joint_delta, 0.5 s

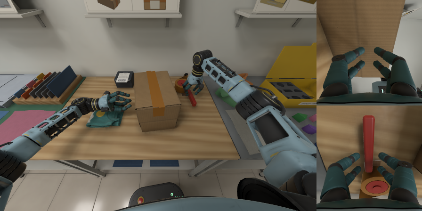R joints 72 34 -60 59 66 -96 -70, 609 -297 58, 4 0 -100, 1 100 0, 40, tips 18 -28 131, 19 28 131, -19 28 131, -19 -28 131. L joints 52 46 -66 76 -18 63 -102, 525 84 121, 2 -100 0, 0 0 100, 19, tips 18 18 131, 19 -18 131, -19 -18 131, -19 18 131. Torso joints 637. Base. Head -9 49. Camera 132 -12 514, 65 -10 -75, -15 -99 0

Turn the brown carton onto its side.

R518505508514505470506499t500500500i500500500m500501500r500500500 L500500500500500500500499i500500500m500501500r500500500 B500500500
